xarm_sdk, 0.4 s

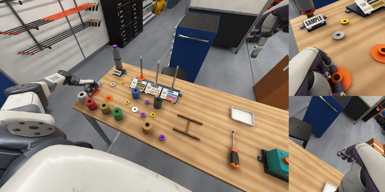R 610 -135 455, 0 0 -100, 100 0 0, 96, tips 15 -12 123, 21 106 124, 4 106 125, -13 107 122, -28 104 102. L 470 597 -1, -9 -41 -91, -98 20 0, 10, tips 17 -28 106, 18 -63 108, 6 -44 74, -10 -40 66, -21 -39 60. Base. Head 25 51. Camera 119 32 646, 57 27 -78, 43 -90 0
right.set_servo_cartesian([610.1, -134.7, 455.3, 180.0, 0.0, 90.0])
right.set_gripper_position(850)
right.move_thumb(14.9, -12.0, 123.1)
right.move_index(21.1, 105.6, 124.2)
right.move_middle(3.9, 106.3, 125.3)
right.move_ring(-12.6, 106.7, 121.6)
right.move_little(-28.2, 104.4, 102.2)
left.set_servo_cartesian([470.5, 597.0, -0.5, 179.9, -25.1, -101.8])
left.set_gripper_position(91)
left.move_thumb(17.5, -28.1, 106.2)
left.move_index(17.9, -62.9, 107.9)
left.move_middle(6.5, -43.8, 73.9)
left.move_ring(-9.9, -40.5, 66.2)
left.move_little(-21.5, -39.2, 59.6)
base.move(0.0, 0.0, 0.0)
head.move(25.3, 50.9)

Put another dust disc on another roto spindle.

right.set_servo_cartesian([610.4, -134.4, 455.2, 180.0, 0.0, 90.0])
left.set_servo_cartesian([470.7, 596.5, 4.1, 179.9, -25.1, -101.8])
left.set_gripper_position(45)
left.move_thumb(17.7, -30.5, 105.4)
left.move_index(18.9, -59.0, 105.9)
left.move_middle(6.5, -43.8, 69.5)
left.move_ring(-9.9, -40.5, 61.5)
left.move_little(-20.5, -39.2, 56.6)
